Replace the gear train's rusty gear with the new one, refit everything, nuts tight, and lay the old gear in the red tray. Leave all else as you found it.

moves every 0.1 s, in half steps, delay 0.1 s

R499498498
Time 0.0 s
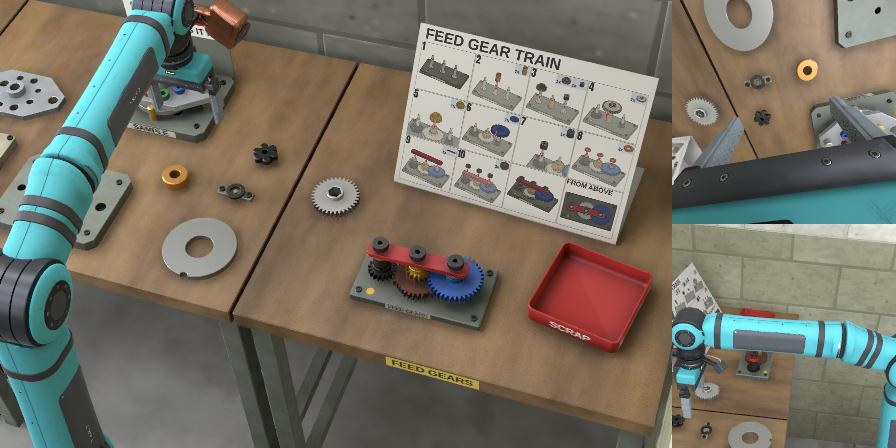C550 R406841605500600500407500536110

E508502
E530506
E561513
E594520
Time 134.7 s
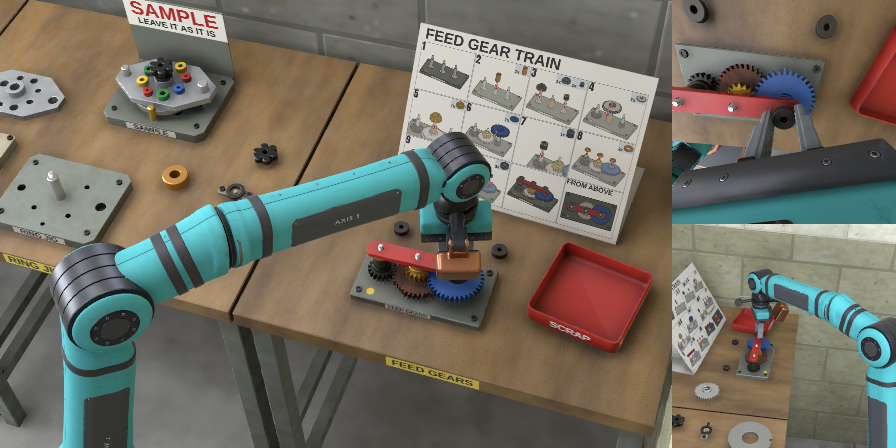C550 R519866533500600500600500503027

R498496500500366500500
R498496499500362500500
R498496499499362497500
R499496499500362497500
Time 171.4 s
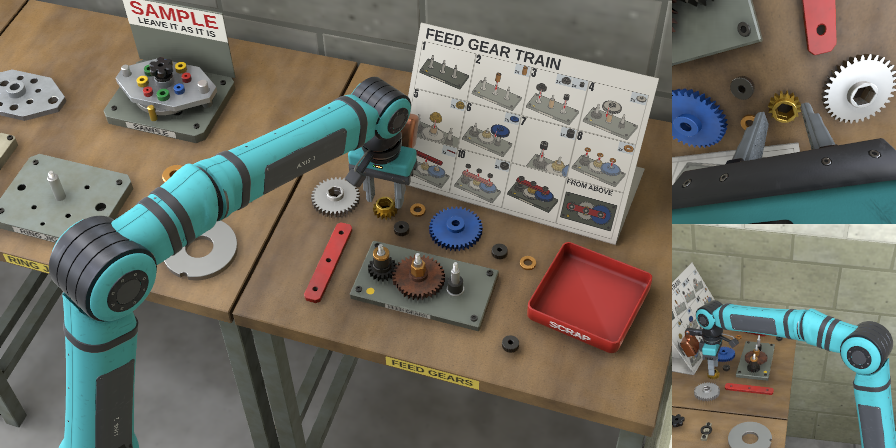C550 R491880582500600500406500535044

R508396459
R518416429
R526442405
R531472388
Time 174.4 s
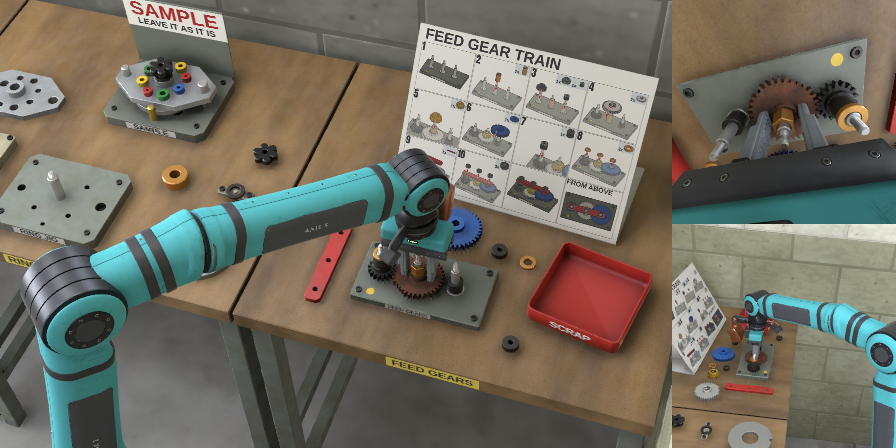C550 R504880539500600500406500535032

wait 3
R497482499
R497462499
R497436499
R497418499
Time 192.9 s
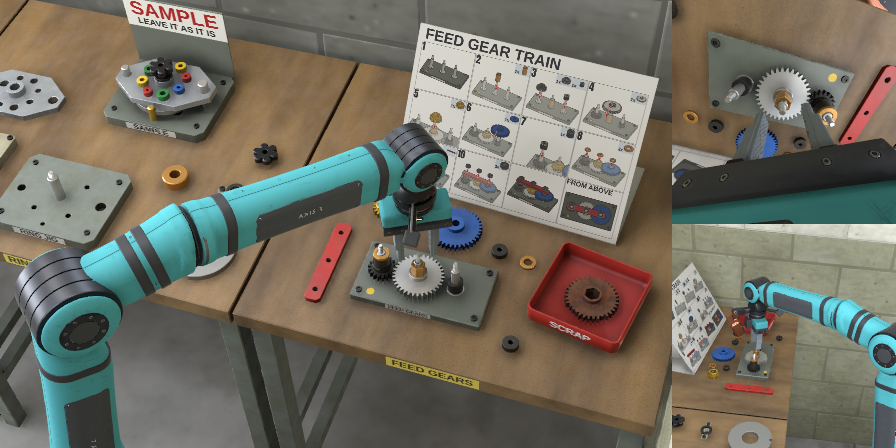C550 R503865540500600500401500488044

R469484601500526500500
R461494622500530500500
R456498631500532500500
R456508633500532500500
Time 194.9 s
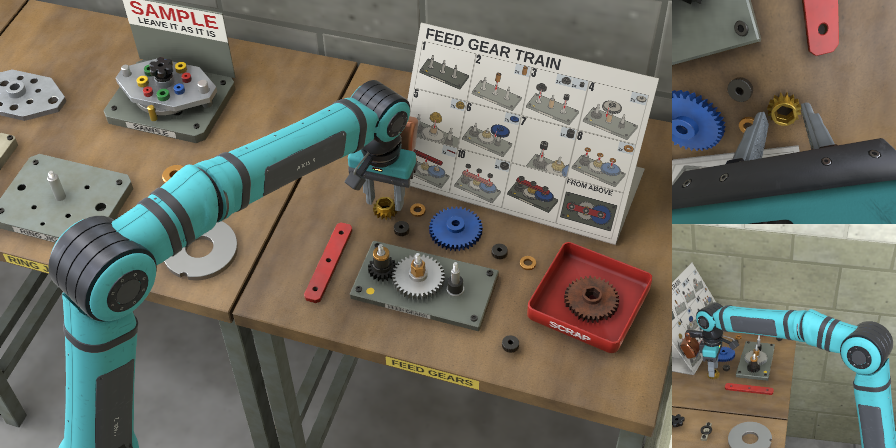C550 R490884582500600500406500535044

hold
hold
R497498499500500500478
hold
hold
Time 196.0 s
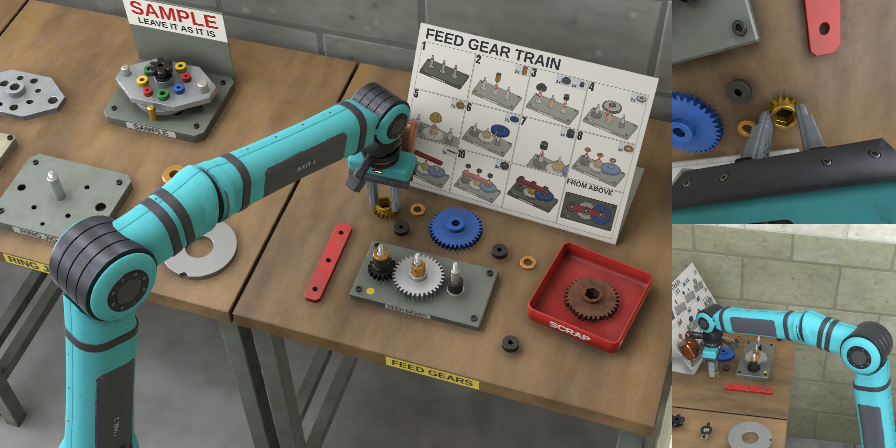C550 R490884582500600500406500535031

R499404496
R504384482
R510380458
R521404424
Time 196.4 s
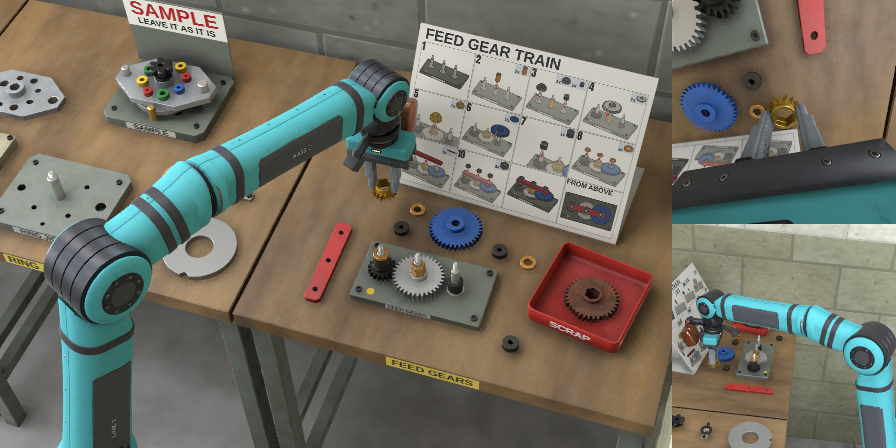C550 R491868580500600500406500535031

R529438395
R537470375
R538486366
R536494367
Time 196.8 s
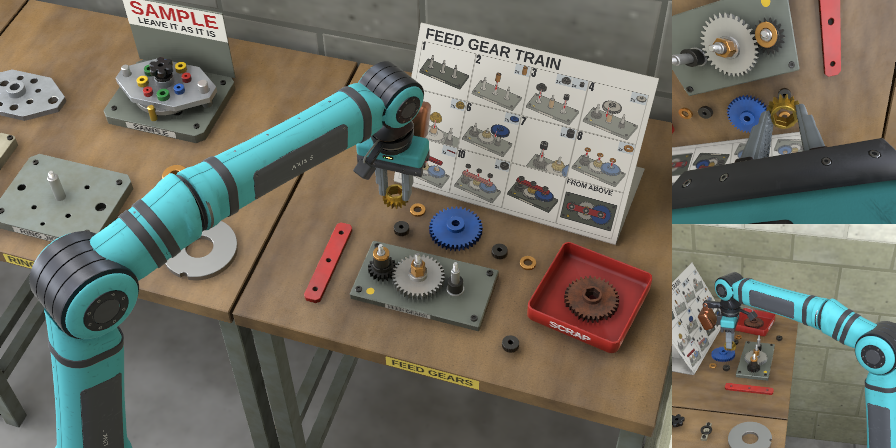C550 R496858563500600501406500535031

R534498374
R527508396
R521518424
R511534455
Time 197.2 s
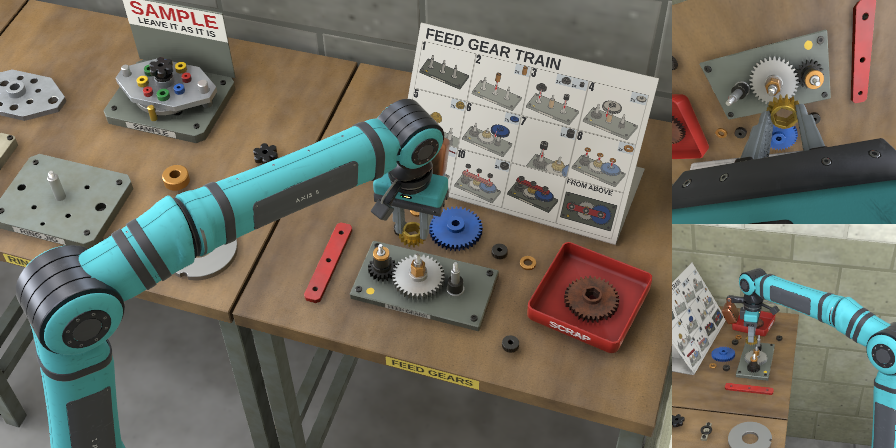C550 R502859542500600501406499535031

R503546480
R500546494
R497536499
R497520499
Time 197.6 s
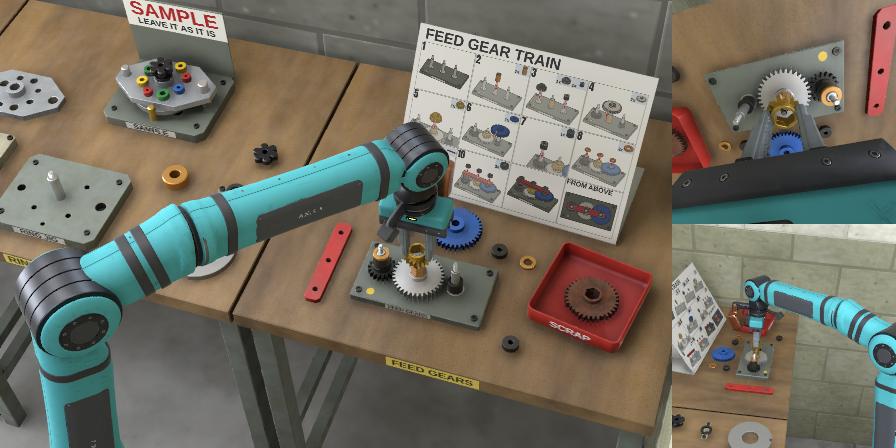C550 R504866539500600500406500535031

hold
hold
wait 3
R497498499
R497502499
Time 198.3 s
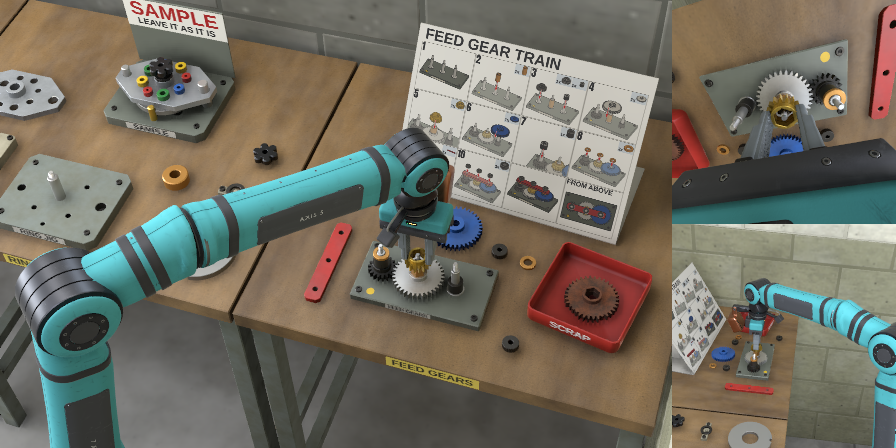C550 R504868538500600500406500535031

R497506499
R497508499
R497508499
R497508499
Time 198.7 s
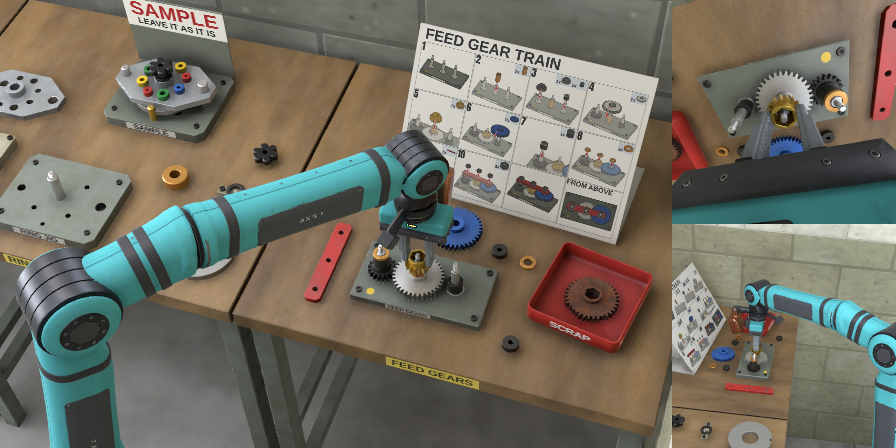C550 R504870538500600500406500535031

R497508499
R497508499
R497508499
R497508499
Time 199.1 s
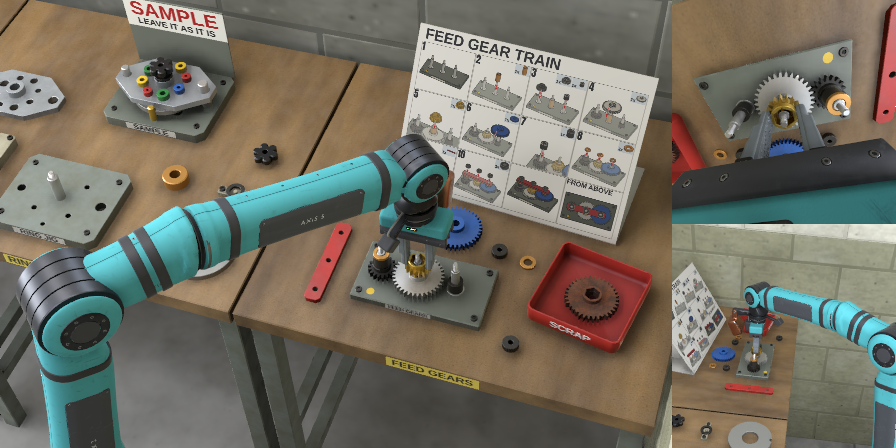C550 R504872538500600500406500535031

R498508501
R498508501
R497508499
R497504499
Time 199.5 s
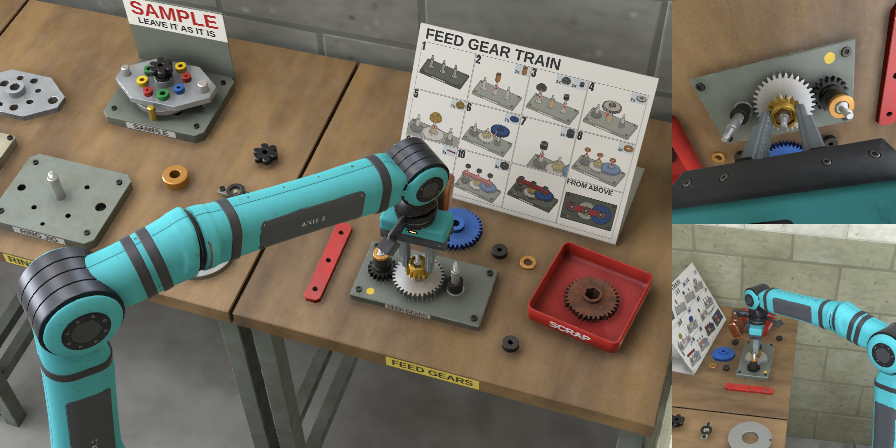C550 R504874539500600500406500535031

hold
hold
R497498499500500500513
hold
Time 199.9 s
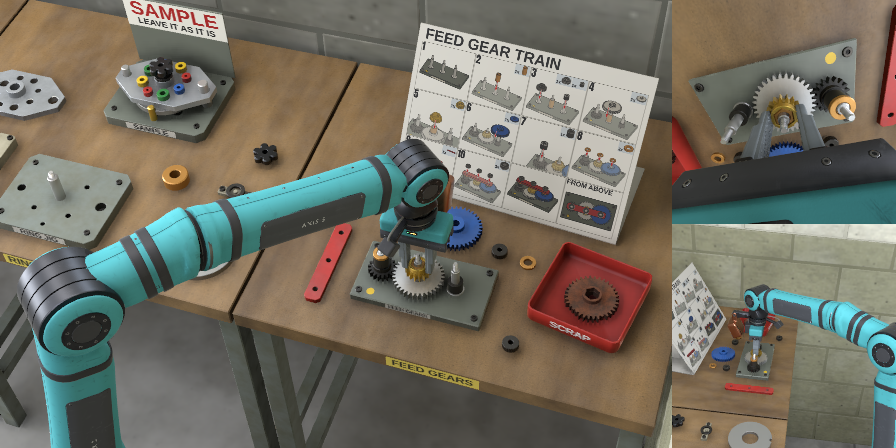C550 R504874539500600500406500535035

hold
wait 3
R497488499
R497476499
R497454499
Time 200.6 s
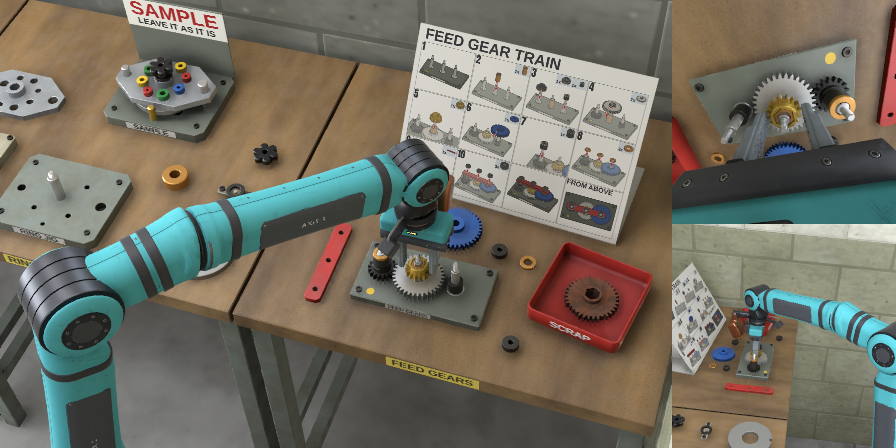C550 R504874539500600500406500535044

R501438502
R509436518
R521448539
R540468568
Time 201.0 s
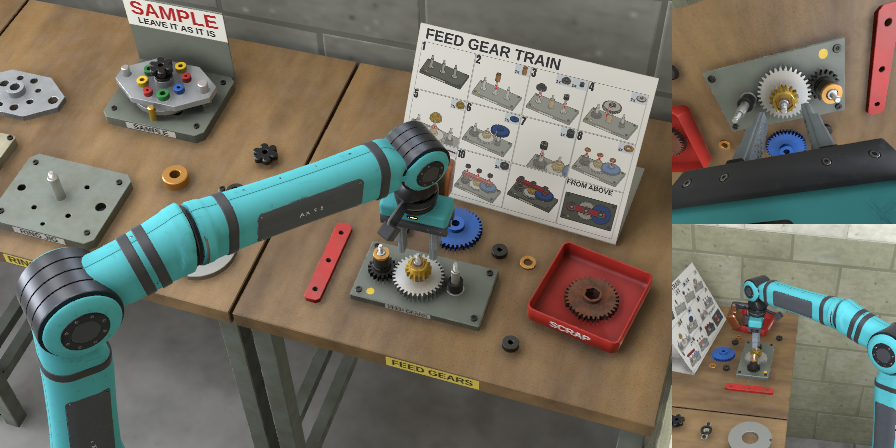C550 R504864540500600500406500535044

R556486592
R567504610
R566520614
R555548595
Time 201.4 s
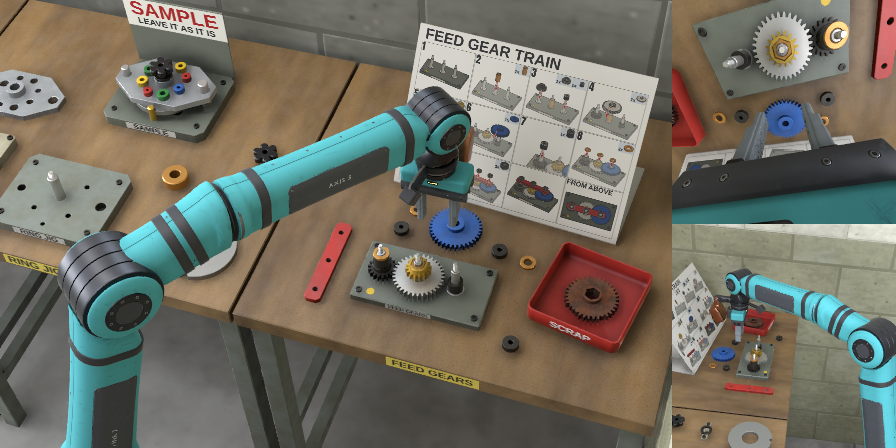C550 R515863556500600500406500535044

R539572571
R523574538
R508558516
R500530504
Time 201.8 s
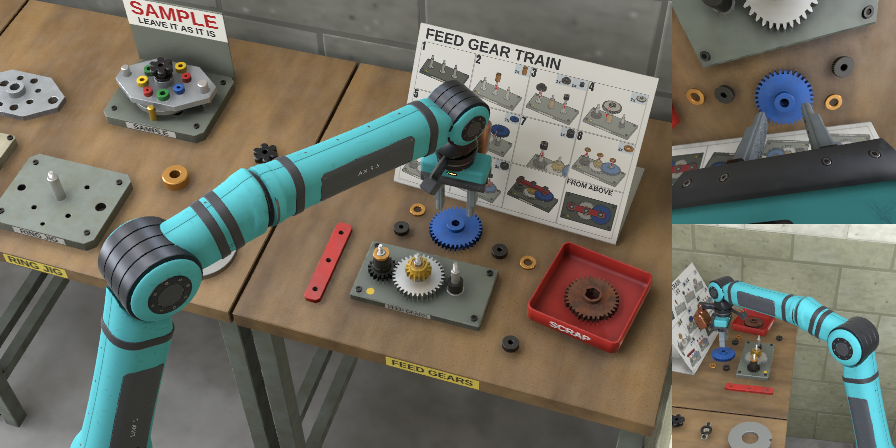C550 R522874568500600500406500535044

R497512499
hold
hold
hold
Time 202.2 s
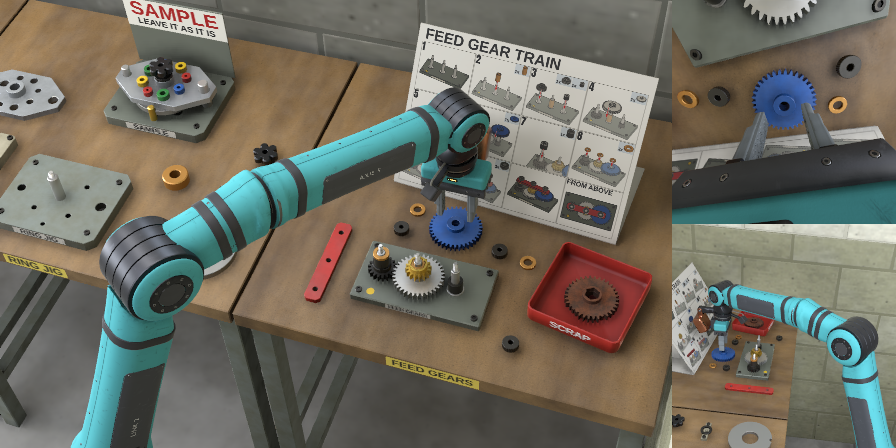C550 R522877568500600500406500535044

R497512499
R496528500
R496538500
R496536500
R497522499
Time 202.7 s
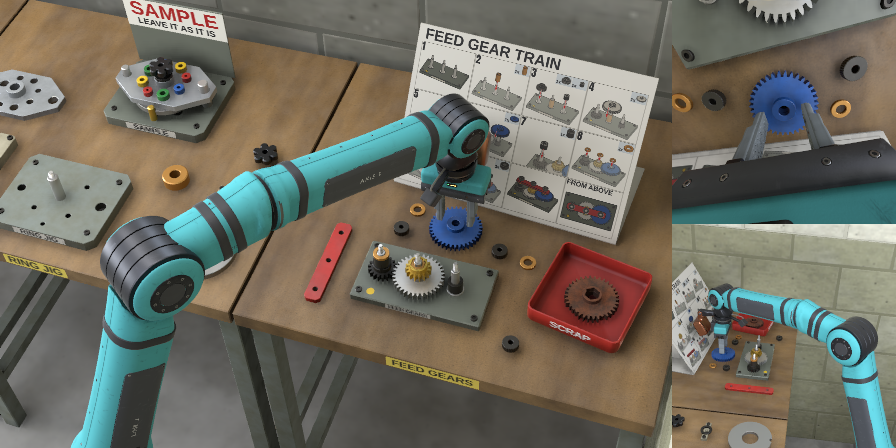C550 R521881568500600500406500535044

R497510499
hold
hold
R497496499500500500478
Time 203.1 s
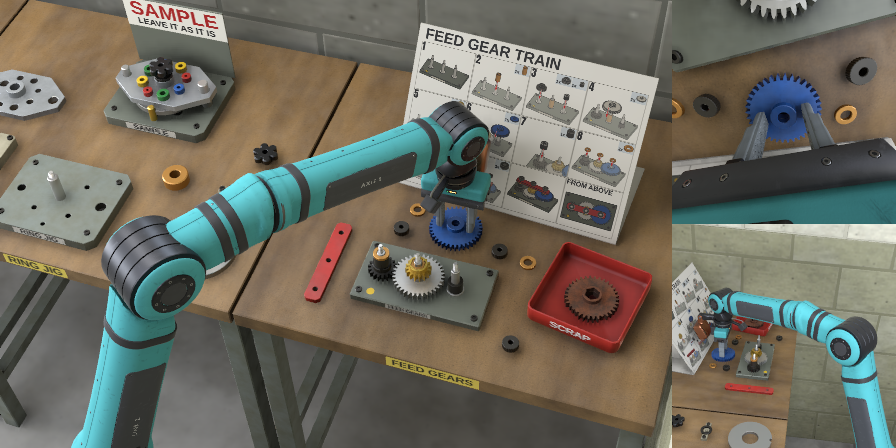C550 R521885568500600500406500535044

hold
hold
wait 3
R497486499
R497472499
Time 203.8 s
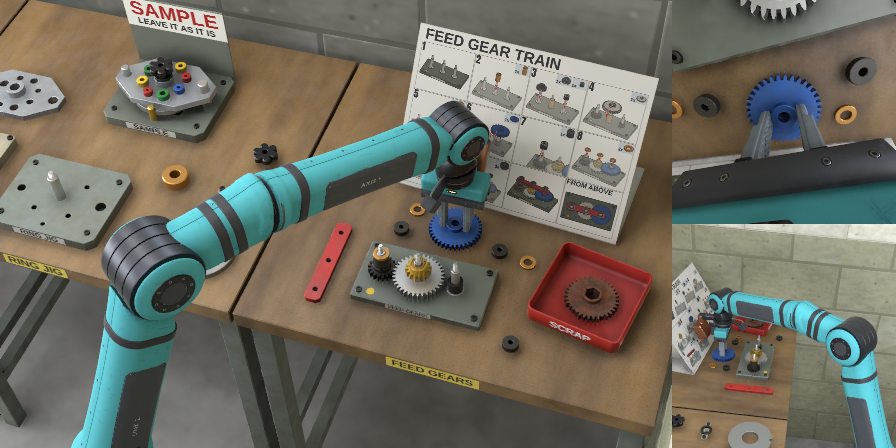C550 R521885568500600500406500535031

R497444499
R497418497
R498392490
R498384477
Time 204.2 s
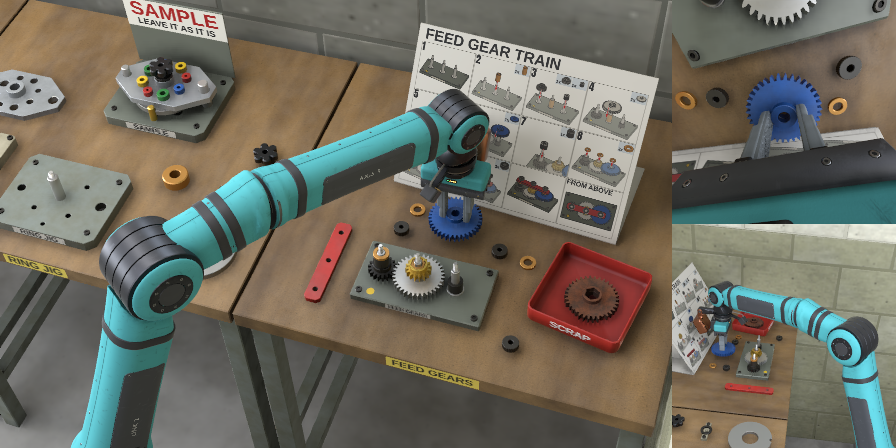C550 R521876568500600500406500535031

R495394451
R492416422
R489446395
R488470383
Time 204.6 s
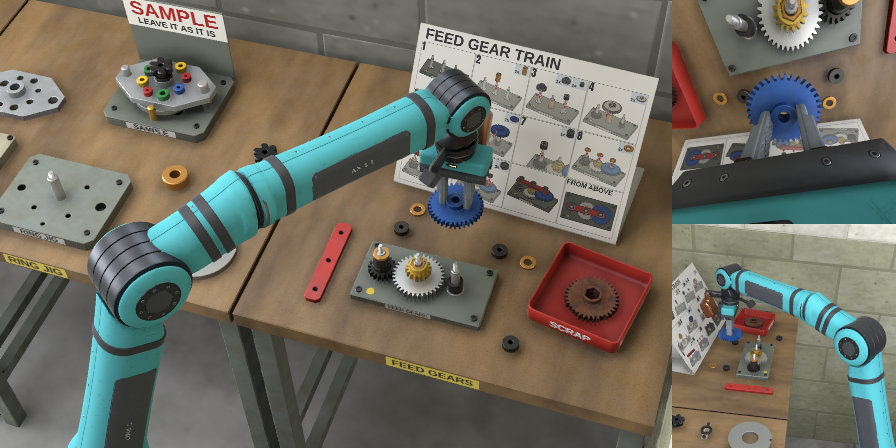C550 R521859559500600500406500535031

R488486383
R491494390
R493504411
R493514434
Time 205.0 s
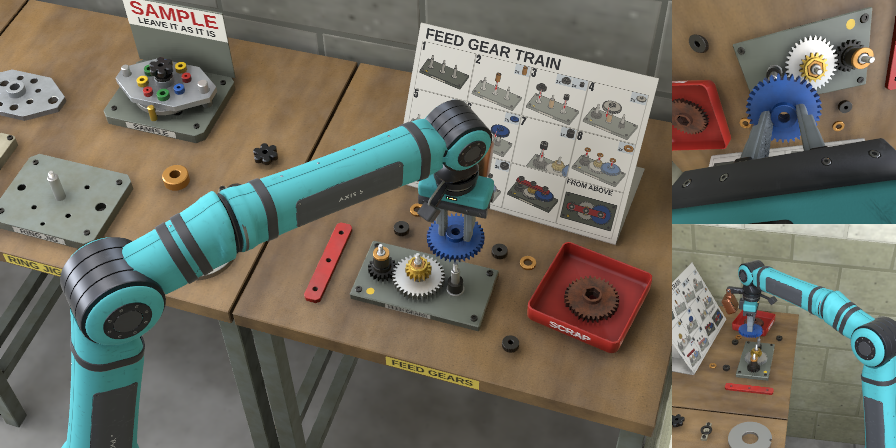C550 R519858539500600500406500535031

R495528463
R496536482
R496532495
R497522499
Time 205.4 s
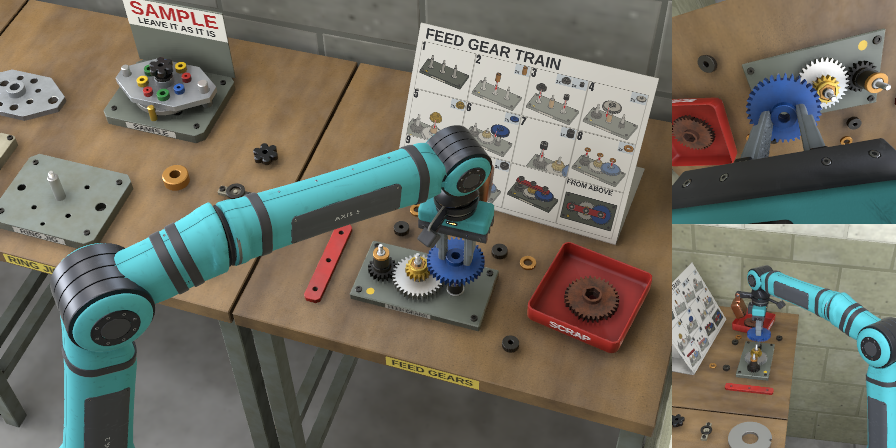C550 R519864533500600500406500535031

hold
R497500499
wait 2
R497494499
hold
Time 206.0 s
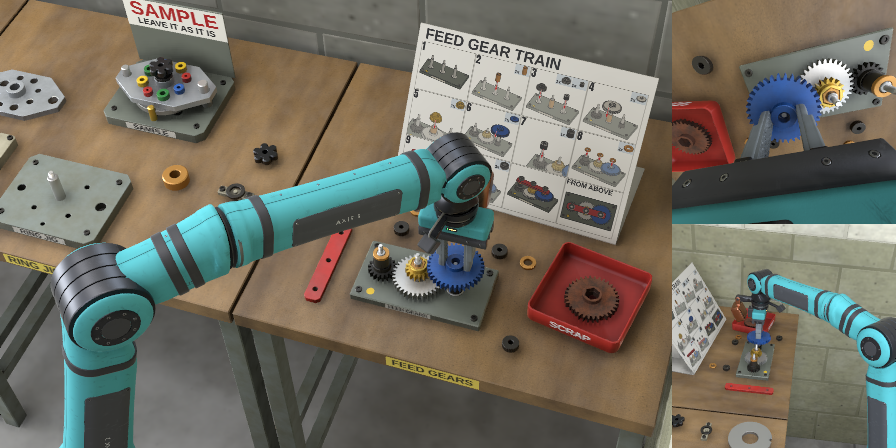C550 R519866533500600500406500535031

R497498499
R497502499
R497506499
R497506499
R497506499
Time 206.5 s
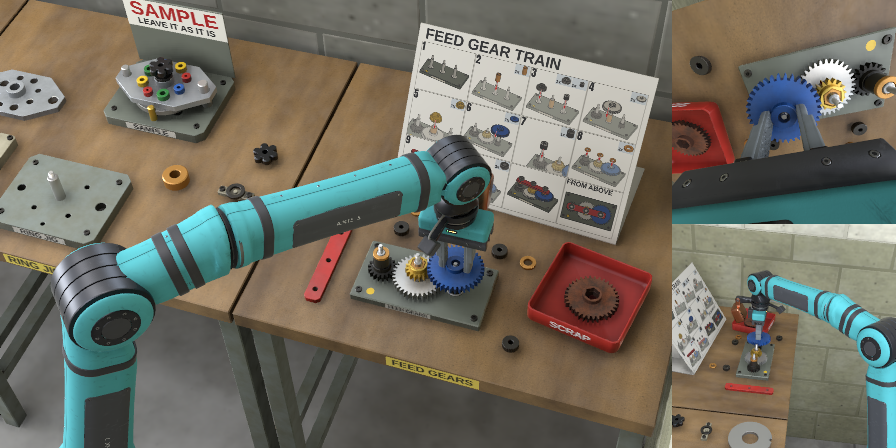C550 R519868533500600500406500535031

R497506499
R497508499
R497508499
R497508499
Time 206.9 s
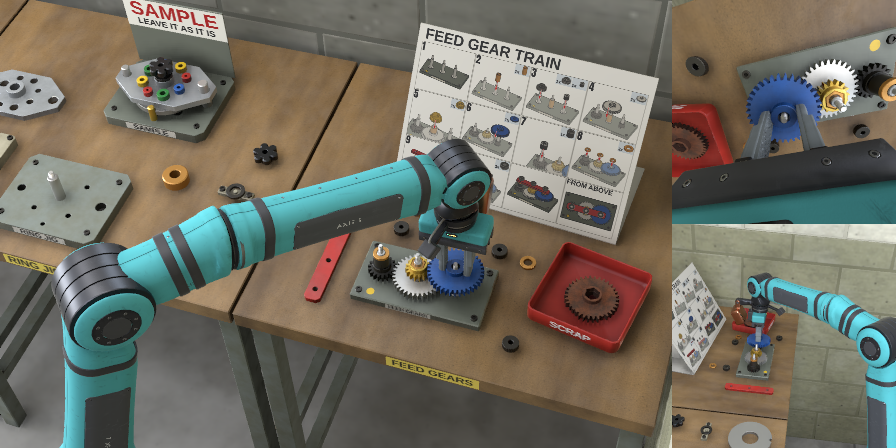C550 R519870533500600500406500535031

R497506499
R497506499
R497506499
R497506499
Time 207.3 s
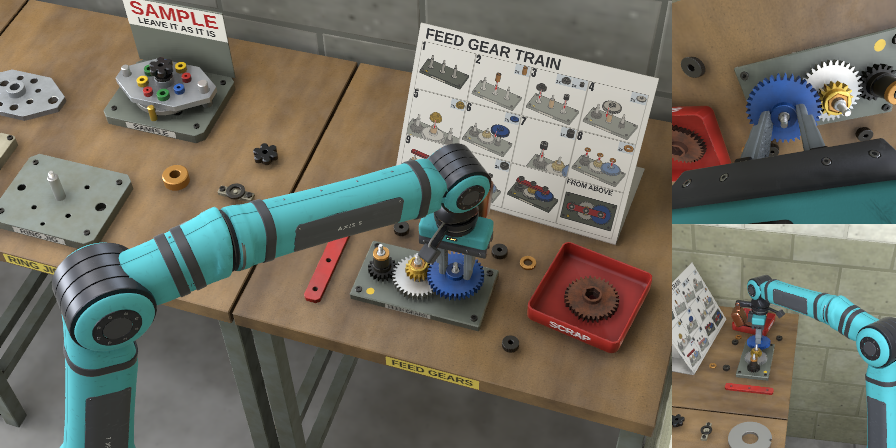C550 R519873533500600500406500535031

R497508499
hold
R497500499
hold
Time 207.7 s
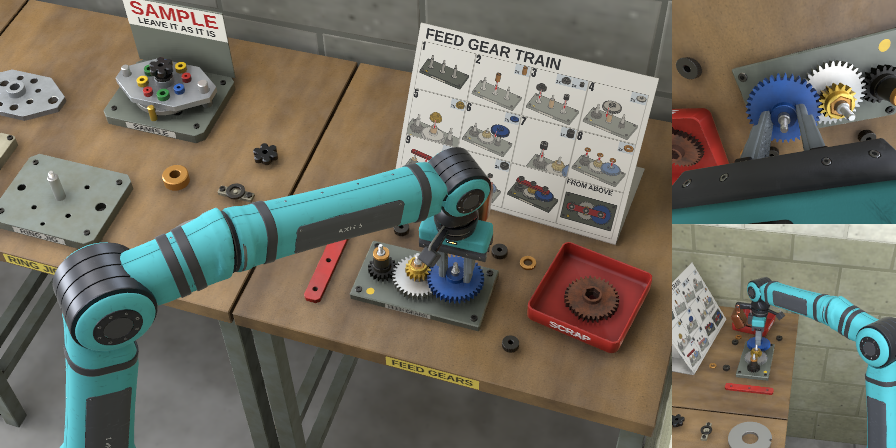C550 R519874533500600500406500535031

hold
R497500499500500500513
hold
hold
hold
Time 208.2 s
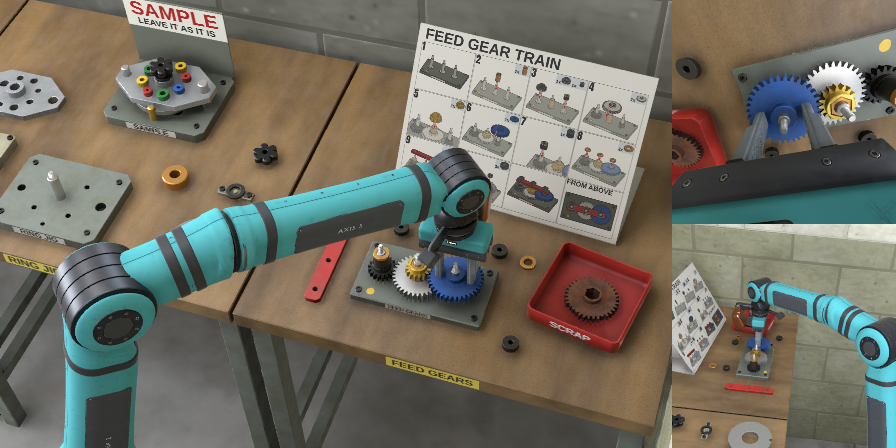C550 R519875533500600500406500535044

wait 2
R497488499
R497474499
R497452499
R500436500
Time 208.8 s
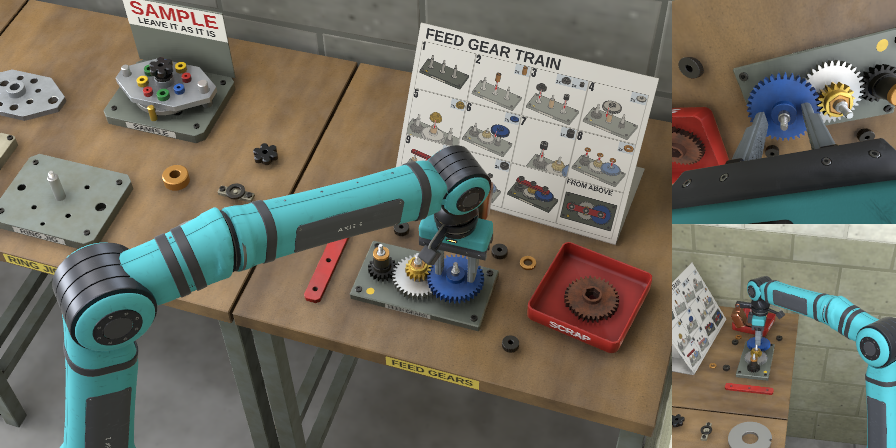C550 R519873533500600500406500535044

R514436508500494500500
R532448516500488500500
R562468529500478500500
R584486537500472500500
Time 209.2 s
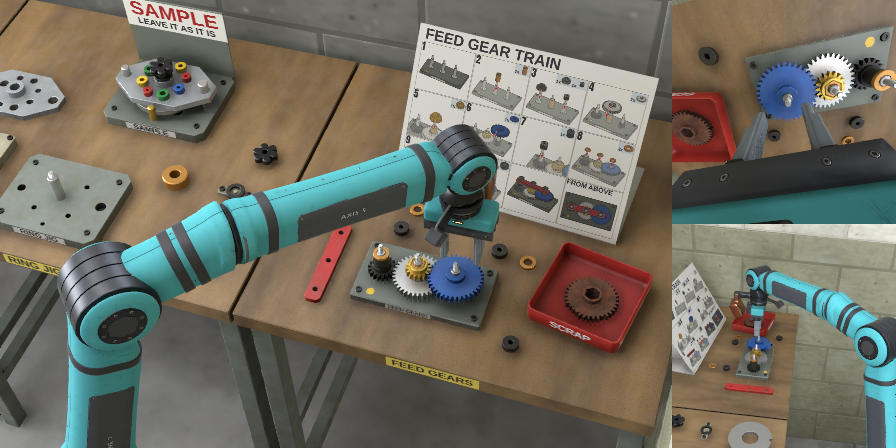C550 R522863534500600500405500531044

R601496545500468500500
R609506549500466500500
R603528547500466500500
R591554541500466500500
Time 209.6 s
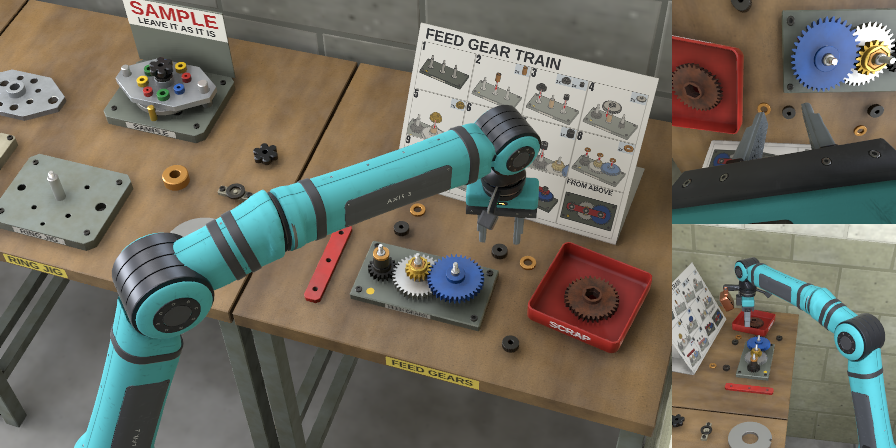C550 R540862542500600500401500512044

R563578528502466498500
R535586517502468498500
R512572506500472498500
R502550500500478498500
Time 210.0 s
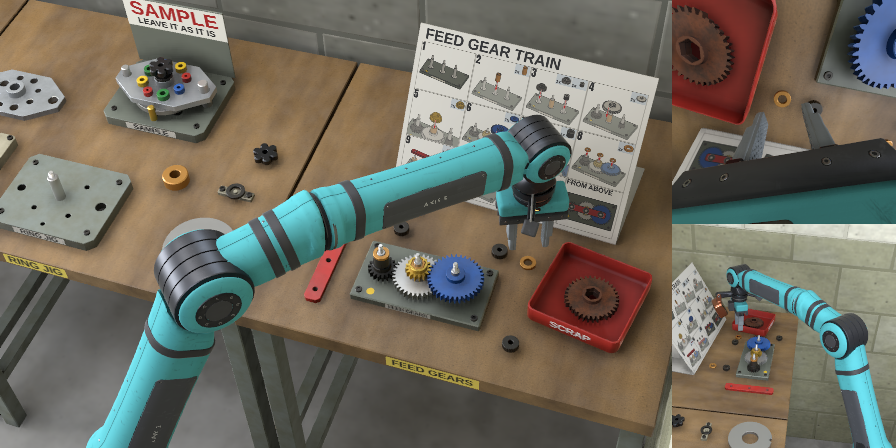C550 R551876547500600500400500492044

R498526500500486500500
hold
hold
hold
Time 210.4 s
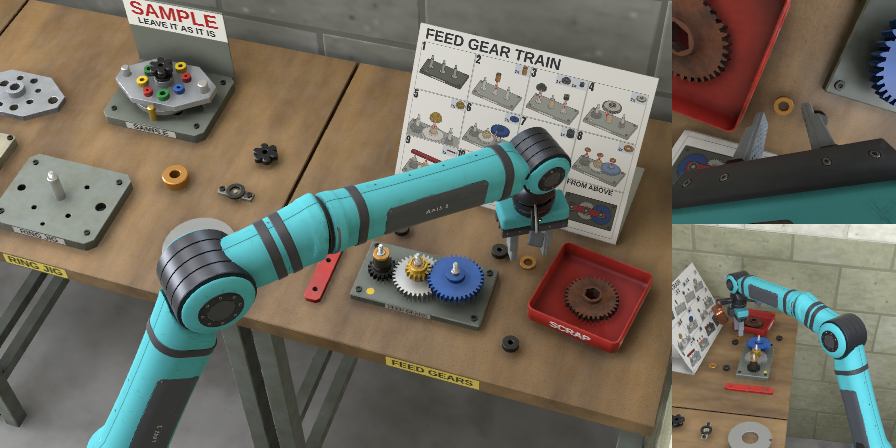C550 R551881547500600500401500484044

hold
R498510498
R498522498
R498532498
R498532498
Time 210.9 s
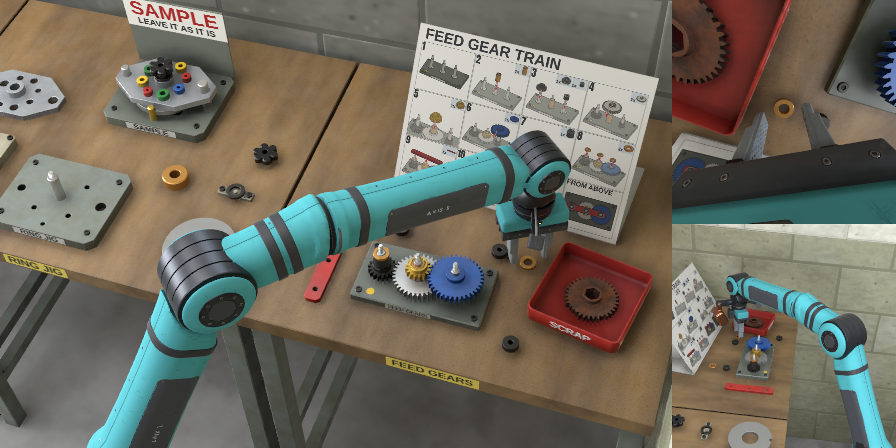C550 R551884547500600500401500484044

R498522498
hold
hold
hold
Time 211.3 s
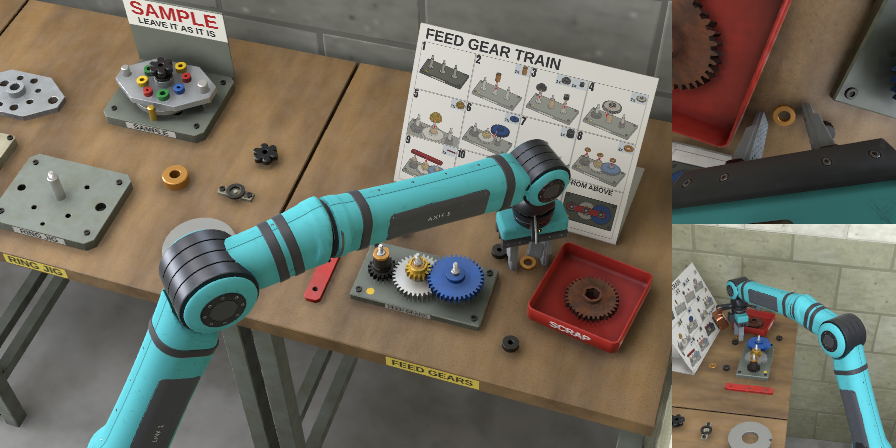C550 R551888547500600500401500484044

R498496500500500498477
hold
hold
hold
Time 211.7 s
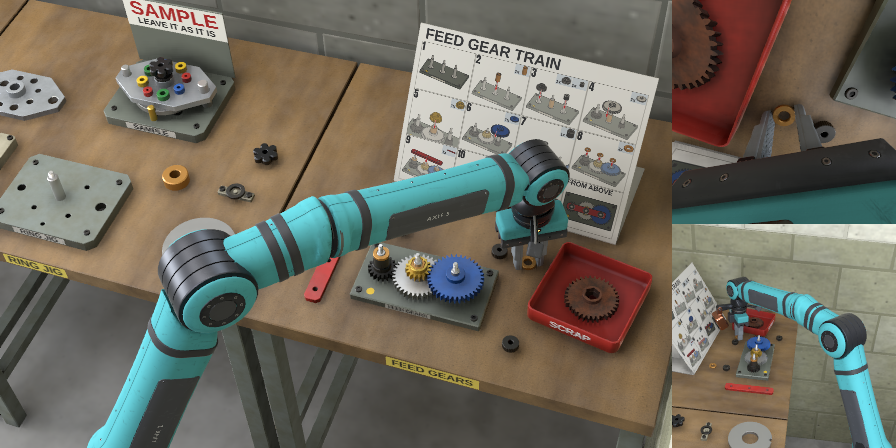C550 R551888547500600500401500484027

hold
R498496500500500500492
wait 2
R496486499
R496470499
R496440497
R496414497
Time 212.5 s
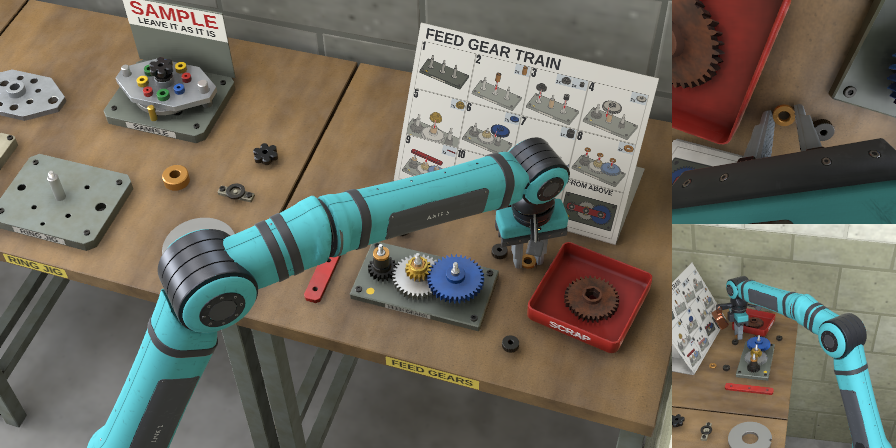C550 R551886547500600500401500484027

R489394494500508500500
R475390490500516500500
R449402478500528500500
R424424466500534500500
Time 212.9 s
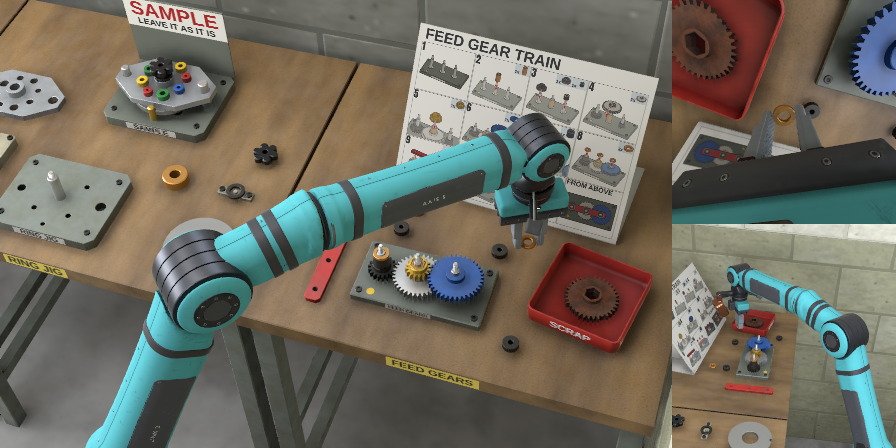C550 R550870547500600500401500488027

R403454456500540500500
R393476451500542500500
R394492452500542500500
R399498454500540502500
